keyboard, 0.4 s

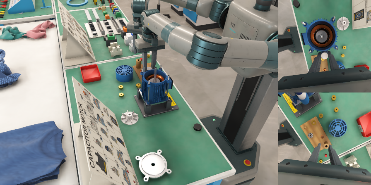R 6 673 1117, 0 100 0, -95 0 33, 35. L 51 647 908, 0 100 0, -95 0 -32, 29. Base. Camera 1621, 0 66 75, 100 0 0

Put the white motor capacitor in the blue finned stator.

L> f9 x6
